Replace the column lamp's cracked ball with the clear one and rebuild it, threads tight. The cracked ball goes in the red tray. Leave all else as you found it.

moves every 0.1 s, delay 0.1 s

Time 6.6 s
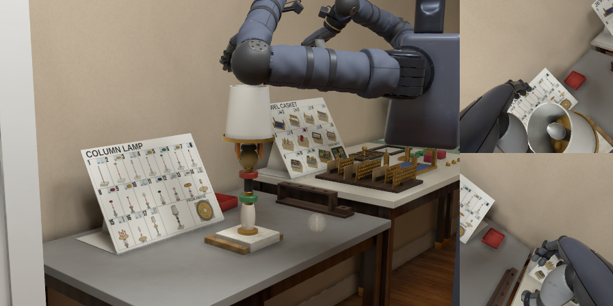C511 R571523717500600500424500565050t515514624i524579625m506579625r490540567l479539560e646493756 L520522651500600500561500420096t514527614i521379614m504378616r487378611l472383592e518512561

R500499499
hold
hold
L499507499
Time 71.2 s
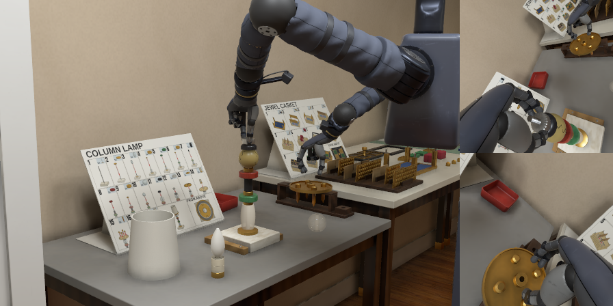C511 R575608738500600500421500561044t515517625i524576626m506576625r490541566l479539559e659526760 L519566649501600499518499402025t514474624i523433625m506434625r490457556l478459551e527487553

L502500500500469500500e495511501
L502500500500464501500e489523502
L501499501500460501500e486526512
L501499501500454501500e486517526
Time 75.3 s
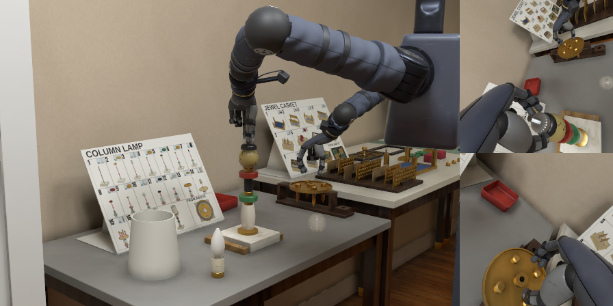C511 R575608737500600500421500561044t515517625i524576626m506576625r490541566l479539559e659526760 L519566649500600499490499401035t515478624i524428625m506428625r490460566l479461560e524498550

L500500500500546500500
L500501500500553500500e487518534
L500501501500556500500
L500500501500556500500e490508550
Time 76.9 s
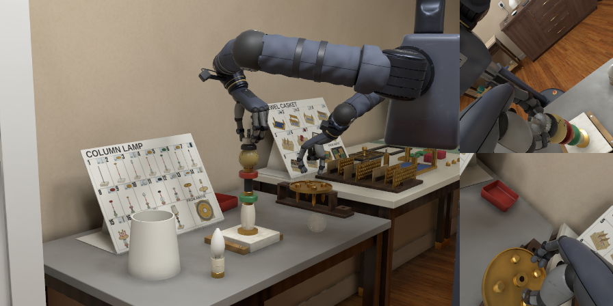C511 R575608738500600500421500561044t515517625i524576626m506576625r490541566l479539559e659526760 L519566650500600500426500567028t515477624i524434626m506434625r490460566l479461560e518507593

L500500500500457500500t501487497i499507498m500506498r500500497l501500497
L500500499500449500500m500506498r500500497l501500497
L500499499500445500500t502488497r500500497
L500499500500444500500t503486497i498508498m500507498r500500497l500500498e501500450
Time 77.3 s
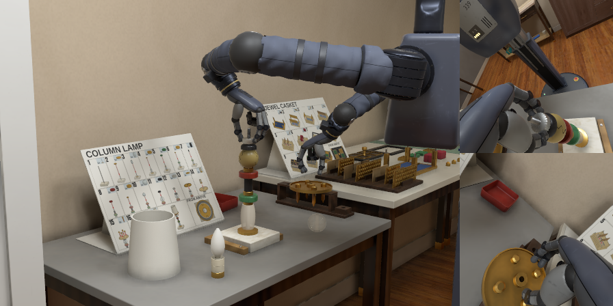C511 R575608738500600500421500561044t515517625i524576626m506576625r490541566l479539559e659525760 L519566650499600500400499508026t514475624i524435625m506434625r490460562l479461556e516509579

L500500500501444500500t504484496m500508497r500500497l500500498e505494448
L500500499501444500500t504482496i498510498m500509497l500500498
L500499499500444500500t503482495r500499498l500499498e512488451
L500500499500445500500
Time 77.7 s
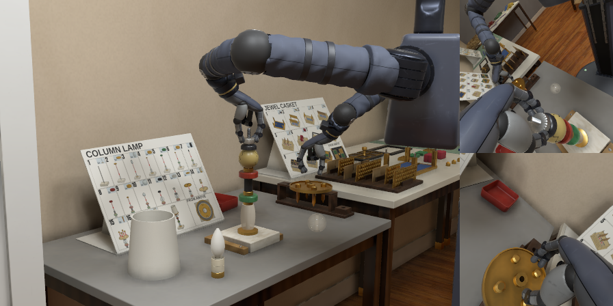C511 R575608738500600500421500561044t515517625i524576626m506576625r490541566l479539559e659526760 L519566650500600499426499432025t515475624i524435626m506434625r491460559l479461553e519505559

L501500500501451501500i498510497r499499498l500499499e514477470
L501500499501458501500
L500500500500463501500e512467493
L501500500500467500500r500498499l500499499
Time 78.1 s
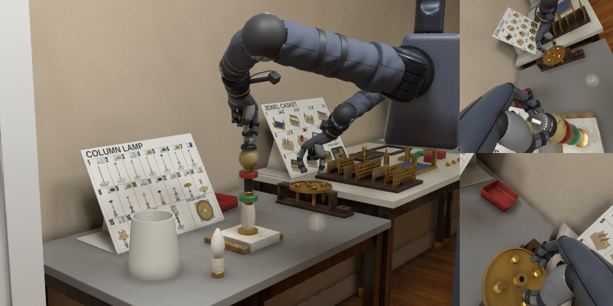C511 R575608737500600500421500561044t515517625i524576626m506576625r490541566l479539559e659525760 L519566650500600500480500402025t515475624i524435626m507434625r490459557l479459552e523498551

L501500499500470500500e509472505
L501500499500471500500t503484496i499508497m499508497e505486504
L501500500499470501500t504482495i499509497e498503502
L501500500499466501500e492516503
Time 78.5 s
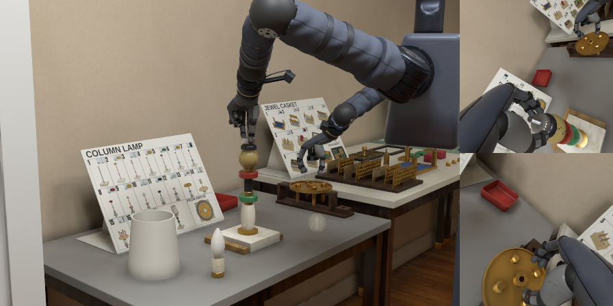C511 R575608738500600500421500561044t515517625i524576626m506576625r490541566l479539559e659526760 L519566650501600500525500403025t515475624i524435625m506434625r490458556l478458551e527488552

L501500500500462500500m500509497e489522508
L500499500500457500500
L501499500500451501500
L501500501499446501500
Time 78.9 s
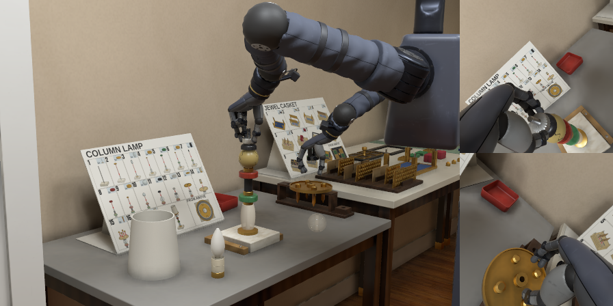C511 R575608737500600500420500561044t515517625i524576626m506576625r490541566l479539559e659526760 L519566649502600500572499430025t515475624i524435625m506434625r490458556l478458551e523494555

L501499501499444500500
L501499501499443500500e498491560
L501500501499443500500e503490559
L501499501498444500500
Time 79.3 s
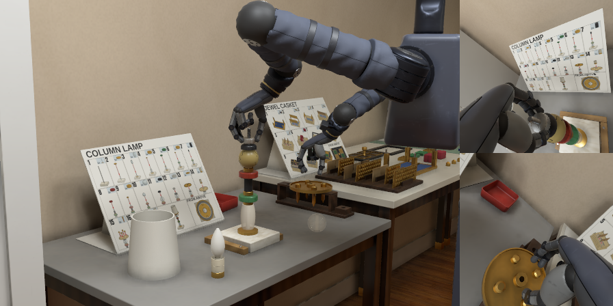C511 R575608737500600500421500561044t515517625i524576626m506576625r490541566l479539559e659526760 L519566649501600501600499504025t515475624i524435625m506434625r490457556l478458551e521491577

L501500501498444500500e506498545
L501500501499447500500e510491539
L501499501499454500500e511488530
L501499501499466500500
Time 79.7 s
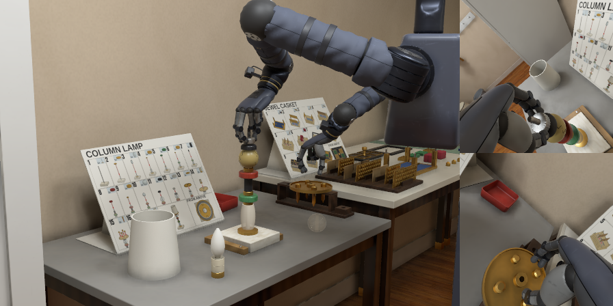C511 R575608737500600500421500561044t515517625i524576626m506576625r490541566l479539559e659525760 L519566649500600501567499575025t515474624i524435625m506434625r490457556l478458551e524488595

L500499501499483499500
L500500500500495499500
hold
Lt504485496
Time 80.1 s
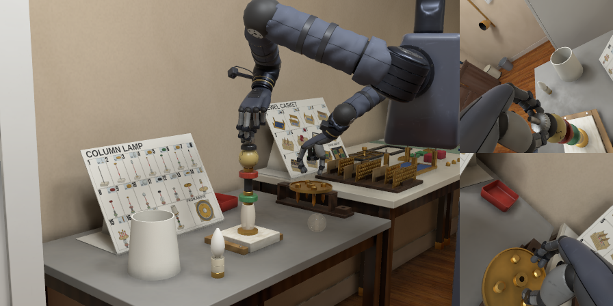C511 R575608737500600500421500561044t515517625i524576626m506576625r490541566l479539559e659525760 L519566649500600500540500591025t515474624i524434625m506434625r490457556l478458551e525488600

Lt502491498i499505499m500505498
L500500501500501500500t500498500i500501500m500501500
Lt499501500i500499500m500499500
L500500501500501500500t500502500i500498500m500498500
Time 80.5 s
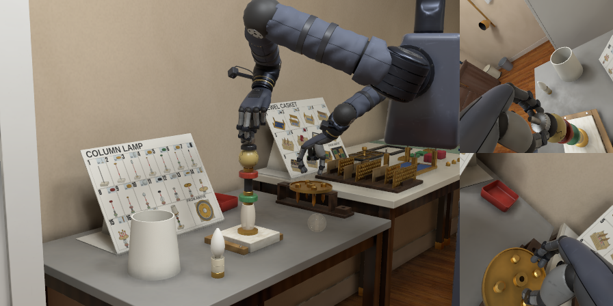C511 R575608737500600500421500561044t515517625i524576626m506576625r490541566l479539559e659525760 L519566649500600500541500591027t516475624i524434626m506434625r490457556l478458551e525488600

L500500500500507500500t500503500i500497500m500497500
L500500500500520500500t500503500i500497500m500497500
L500499500500533500500t500501500e501491487
L501499499500545500500i500498500m500498500r500500503l500501503
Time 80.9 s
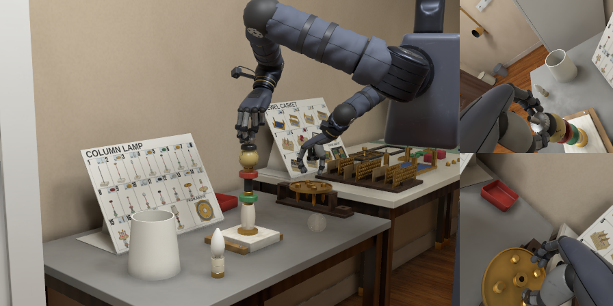C511 R575608738500600500421500561044t515517625i524576626m506576625r490541566l479539559e659525760 L519566650500600500558500581034t516479624i524430626m506430625r490457556l478458551e525486597

L501500499500553500500m500498500r500501504e499489469
L500500499500556500500r500501503
L500500500500556500500i499499500r500503504l501502503e498497454
L500500500500555500500t499500500r500502504l501502503
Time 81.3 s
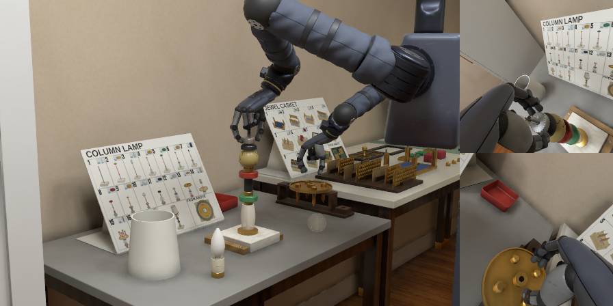C511 R575608738500600500421500561044t515517625i524576626m506576625r490541566l479539559e659525760 L519566650501600500598499517035t516478624i524428626m506428626r490459560l478460554e524483581

L500499499501555500500r500502503l501501503e501507443
L500499499501556500500r500500502
L500500499501553500500r500500502l500500502e505512449
L500500499501545500500e508503465
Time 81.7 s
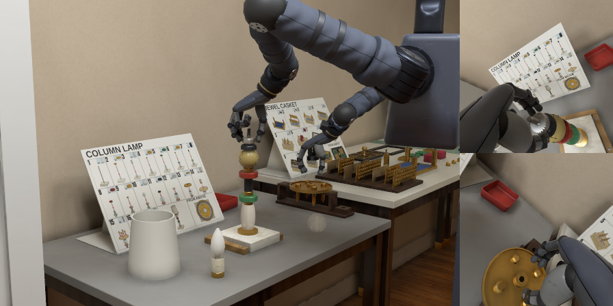C511 R575608738500600500420500561044t515517625i524576626m506576625r490541566l479539559e659526760 L519566650500600499586499448036t515478624i523428626m506428626r490461564l479461557e524486564

L499500500500539500500r500499501l500500502
L499500501500536499500r500499501
L499500501500533499500
L498499500501530500500e495523487
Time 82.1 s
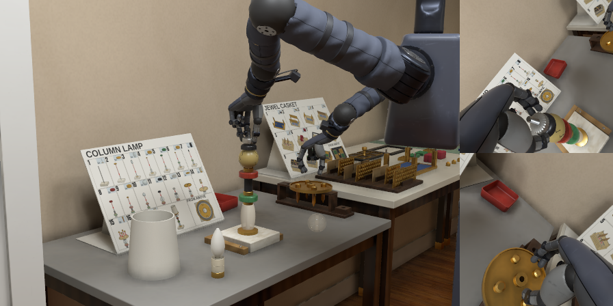C511 R575608738500600500421500561044t515517625i524576626m506576625r490541566l479539559e659526760 L519566649500600499540499408036t515478624i523428626m506428626r490460565l479461559e527487553

L499500499501530500500e491538487
L499501498500533500500e490544491
L500500500500537500500e489546499
L500500500500540500500e488546509
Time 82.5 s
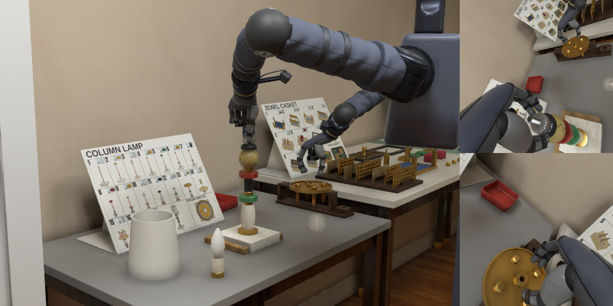C511 R575608737500600500420500561044t515517625i524576626m506576625r490541566l479539559e659526760 L519566649500600499495499400036t515479624i523428626m506428626r490460566l479461560e524500549

L500501500500545500500
L500501500500551500500
L500499501500555500500
L500499501500557500500
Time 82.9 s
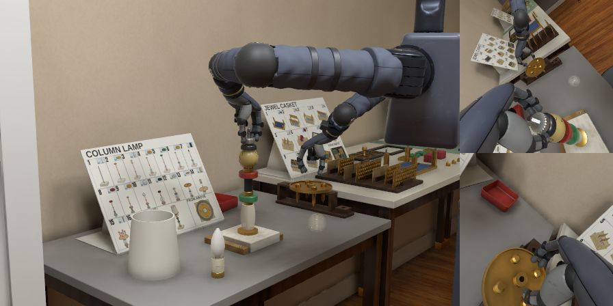C511 R575608737500600500421500561044t515517625i524576626m506576625r490541566l479539559e659525760 L519566649500600499436499424036t515478624i523428626m506428626r490460566l479461560e519514557

L500500501500557500500e493502552
L500501500500556500500e496493553
L500499500499556501500
L500499500499556502500t500499500i500503500m500502500e503485547
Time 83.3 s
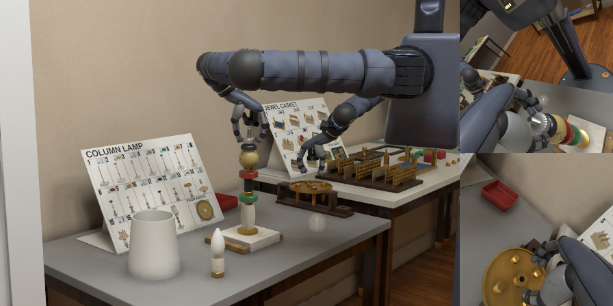C511 R575608738500600500421500561044t515517625i524576626m506576625r490541566l479539559e659525760 L519566649501600501400501496036t515478624i523428626m506428626r490460566l479461560e516516577

L500500501499551501500t500495500i500506500m500505500e506478539
L499499500499542501500i500506500m500505500
L499499500499526502500t500501500i500506500m500505500
L499500499500509502500t500502500m500505500
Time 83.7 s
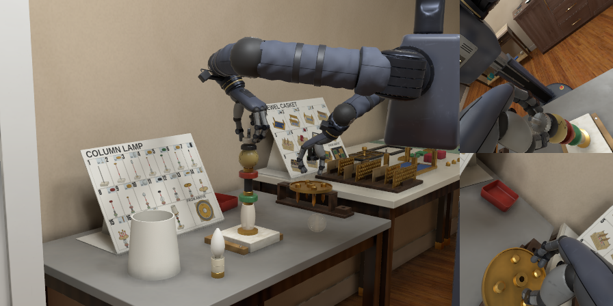C511 R575608738500600500421500561044t515517625i524576626m506576625r490541566l479539559e659526760 L519566650501600501423501563029t515476625i523433626m506432626r490460566l479461560e518510593

L499500499500491501500i500501499m500505500e500495495
L499500499500475500500t500498500i500504499m500501499
L498500500500460501500t501490498i499506498m500503498r500500499l500500499
L499500500500450500500t502483497i499509498m500507497r500500497l501500497e496503466
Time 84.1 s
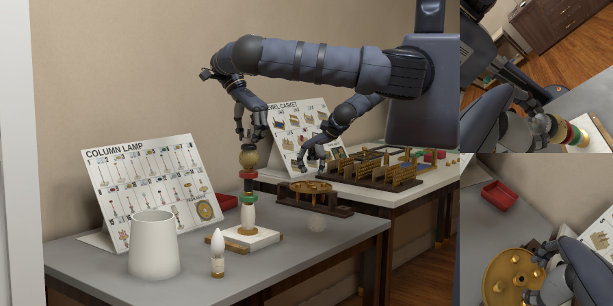C511 R575608738500600500421500561044t515517625i524576626m506576625r490541566l479539559e659525760 L519566649500600501418500557029t515478625i524434626m506435626r490460566l479461560e517510592

L499500500500445500500t503481495i498511497m500510496
L499500500500444500500r500500497l501499497e501498451
L500500499500443500500i498512497m500510496r500500497l501500497
L500500499500443500500r500500497l500500498e507493449
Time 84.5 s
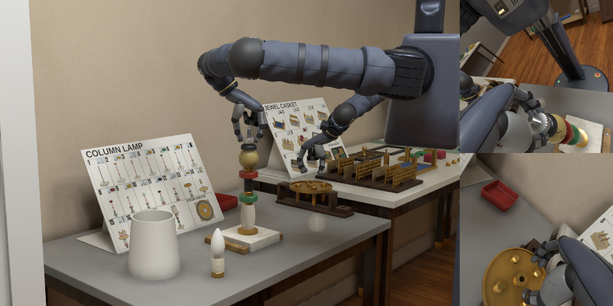C511 R575608738500600500421500561044t515517625i524576626m506576625r490541566l479539559e659526760 L519566650499600500401499484026t514476624i524435626m506435625r490460563l479461556e516510576

L499500499501443500500r500500497l500500498
L499500499501444501500e513485456
L500499499501449500500r500499497l500499498
L500500499501456500500e513476476
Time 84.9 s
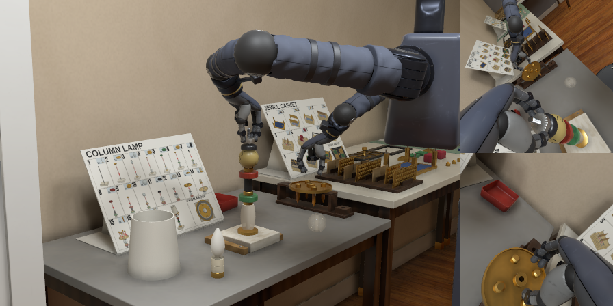C511 R575608738500600500421500561044t515517625i524576626m506576625r490541566l479539559e659525760 L519566650500600499445499417025t514476624i524435626m507435625r490460559l479461554e520506556

L500500499500461500500
L500500499500464501500r499499499l500499499
L501500499500467501500e507478499
L501500499500468500500e503491500
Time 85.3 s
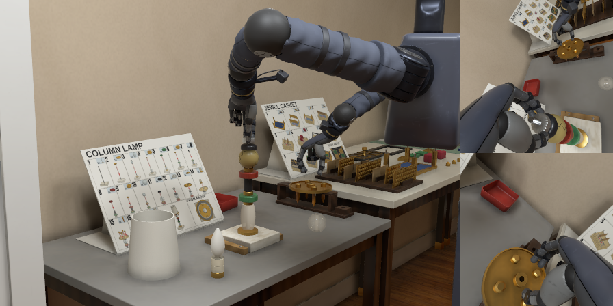C511 R575608738500600500421500561044t515517625i524576626m506576625r490541566l479539559e659525760 L519566650500600499501499400025t514476624i524436626m507435625r490459557l479459552e524496550

L501500499500468500500r500498499l500499499e498506501
L501500499499463501500t504481496e493514505
L501500499500459501500
L501500499500454501500
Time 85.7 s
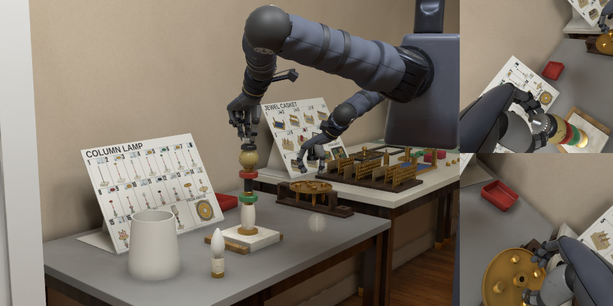C511 R575608738500600500420500561044t515517625i524576626m506576625r490541566l479539559e659525760 L519566650501600499548499412025t514476624i524436626m507435625r490457556l478458551e524497550

L501500500500449500500e491490542
L501500500499445500500
L501500500499443500500e495489560
L502500501499443501500
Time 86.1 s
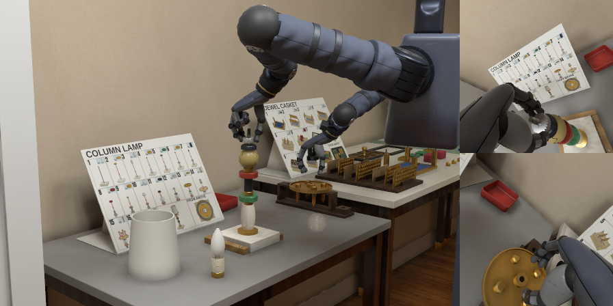C511 R575608737500600500421500561044t515517625i524576626m506576625r490541566l479539559e659526760 L519566649501600501597499477025t514476625i524435626m507435625r490457556l478458551e520493571

L502500501499444501500e500498555
L501500501499444500500e505494550
L501500500499444499500e511485546
L501500501498448500500e513483539
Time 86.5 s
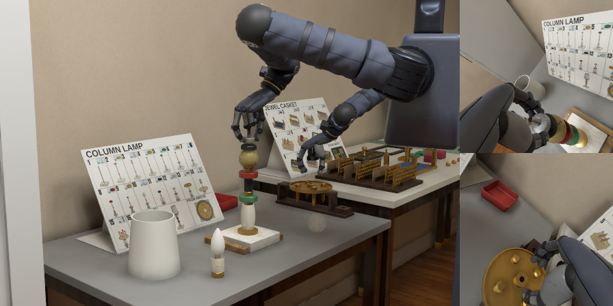C511 R575608737500600500420500561044t515517625i524576626m506576625r490541566l479539559e659526760 L519566649501600501588499547025t514476625i524436626m507435625r490457556l478458551e521492587

L501500501498456500500t504481495i498512496m499509497e513485531
R500500500 L501499501499470500500e510489520
L500496501500486500500
L500495501
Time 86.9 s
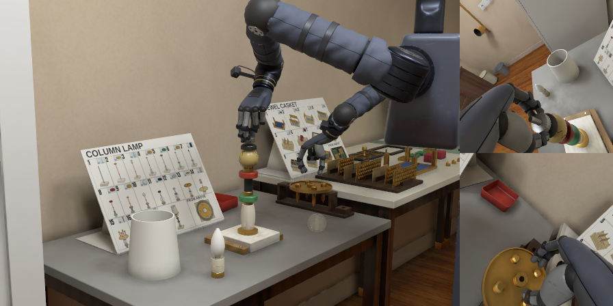C511 R575608738500600500421500561044t515517625i524576626m506576625r490541566l479539559e659525760 L519565649500600500541500591025t516476625i524435626m506436625r490457556l478458551e526486600

hold
hold
hold
L500489501
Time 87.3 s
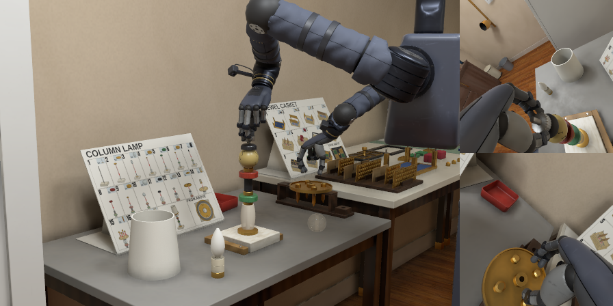C511 R575608737500600500421500561044t515517625i524576626m506576625r490541566l479539559e659525760 L519564649500600500540500591025t516476625i524435626m506436625r490457556l478458551e526485600

L500476501t501481495m500508498e507484496
L500463500e515470496
L500455499500502500500e518466493
L497457494500509500500e519465486
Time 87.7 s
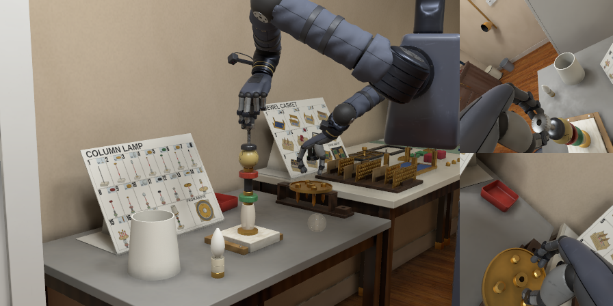C511 R575608738500600500421500561044t515517625i524576626m506576625r490541566l479539559e659525760 L519554649500600500541500591025t516476625i524435626m506436626r490457556l478458551e529479599

L494468487500518500500t501487497i499510497m500505498e515472477
L489488477500530500500t501485496i499511497m500506497
L485508469500540500500t501483495
L483525465500545500500t501480495i498512496m500507497
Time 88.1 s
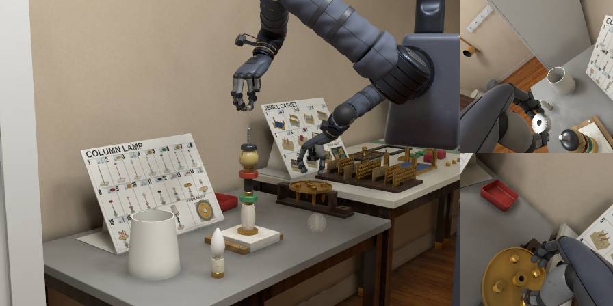C511 R576608738500600500421500561044t515517625i524576626m506576625r490541566l479539559e659526760 L516544643500600500569500573026t515476625i524436626m506436626r490457556l478458551e534468589

L483534465500546500500e486527432
L486542469500542500500e484544432
L488547474500537500500t502481495e486557436
L490550478500531501500e491561446
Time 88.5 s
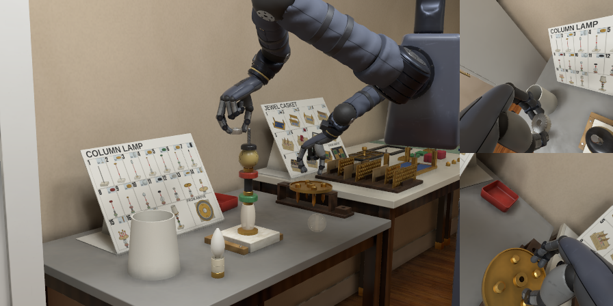C511 R575608737500600500420500561044t515517625i524576626m506576625r490541566l479539559e659525760 L509559629501600500598499517025t515476624i524436626m506436626r490457556l478458551e528479561

L491552481501525501500e498556455
L493554485501520501500e502551465
L494555487500517500500e503546476
L495555490500513500500e503544482
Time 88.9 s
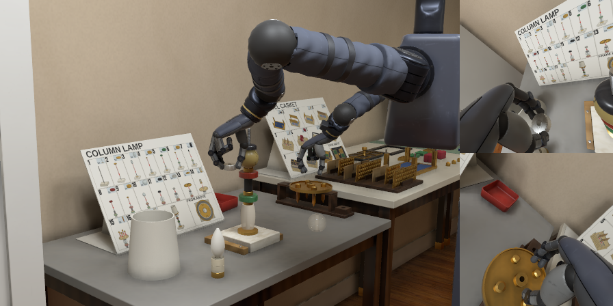C511 R575608737500600500421500561044t515517625i524576626m506576625r490541566l479539559e659526760 L505582622500600500598500481025t515476624i524436626m506436626r490457556l478458551e526503542

L495556491500510500500e502537490
Re501502500 L496558493500508500500e500530498
L497557495501507500500e500531501
L499557496501505500500e498531507
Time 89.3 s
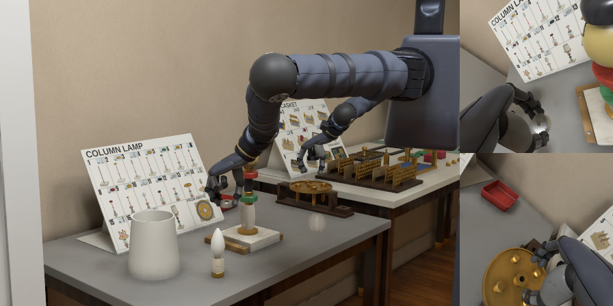C511 R575608737500600500421500561044t515517625i524576626m506576625r490541566l479539559e660526760 L503605618501600499594499466025t515476624i524436626m506436626r490457556l478458551e526518537

L499558496
L499555498500501500500
L499550500
L500537500e498521512
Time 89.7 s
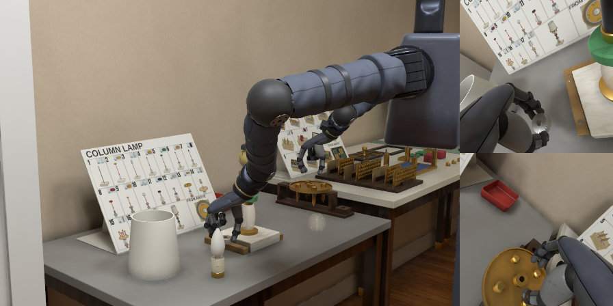C511 R575608738500600500420500561044t515517625i524576626m506576625r490541566l479539559e659525760 L503629617501600499592499462025t515476624i524436626m506436626r490457556l478458551e525531541

L501524500501500501500t501485496i499509497m500505498e499514509
L501511500t500495499i499503499m500502499
L500503500t500501500i500499500m500499500
Lt500502500i500498500m500498500
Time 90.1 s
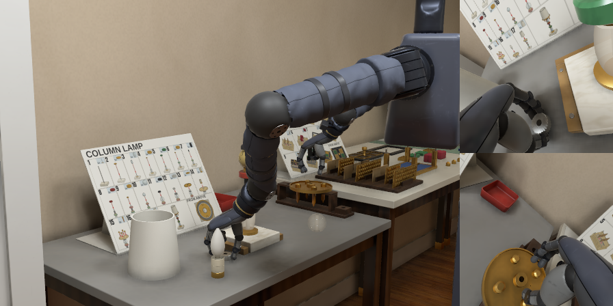C511 R575608738500600500421500561044t515517625i524576626m506576625r490541566l479539559e659525760 L503637617500600500592500462027t515477624i524435626m506436625r490457556l478458551e525538545

Lt500503500i500497500m500497500
Lt500504500i500496500m500496500
Lt500507500i500490500m500490500r500502504l500502504
Lt500503500i500492500r500501503l500501503
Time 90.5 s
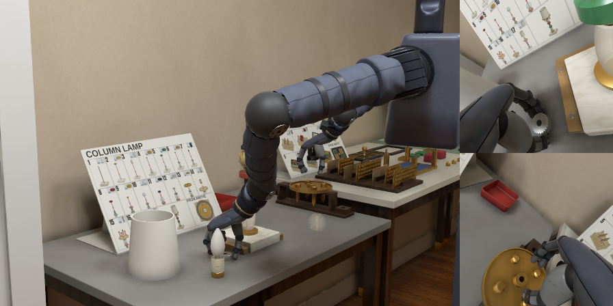C511 R575608738500600500421500561044t515517625i524576626m506576625r490541566l479539559e659525760 L503638617500600500592500462035t515481624i524431626m506431626r490457556l478458551e525538545

Lt501500500r500502506l501502505
Lr500501504l501500503
Lt500499500r500500504l500500503
Lt500499500r500500502l500500502
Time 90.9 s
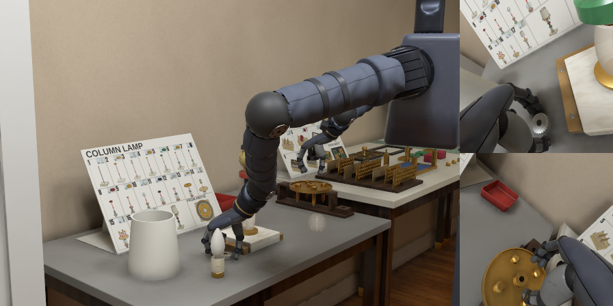C511 R575608738500600500421500561044t515517625i524576626m506576625r490541566l479539559e659525760 L503638617500600500592500462044t515483624i524424626m506424626r490459562l479460556e525538545

Lr500500502
Lr500500502l500500501
Lr500500502l500500501
L500498500t500504500i499496500m500496500r500501501
L500489500t500508500i499493500m500493500
L500477500t500507500l501501501
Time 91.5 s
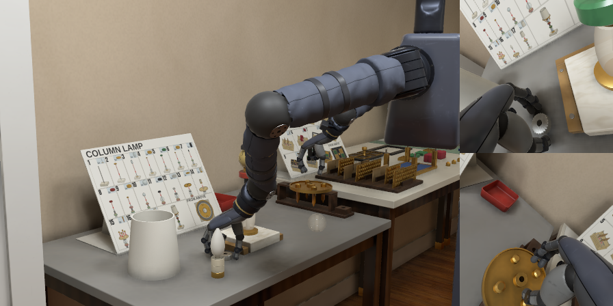C511 R575608738500600500421500561044t515517625i524576626m506576625r490541566l479539559e659525760 L503636617500600500592500462051t515486625i523420626m506420626r490460566l478460559e525537545

L501462501e501478489
L501451503e502473486
L502445505e503471486
L504444507499501499500e503472489
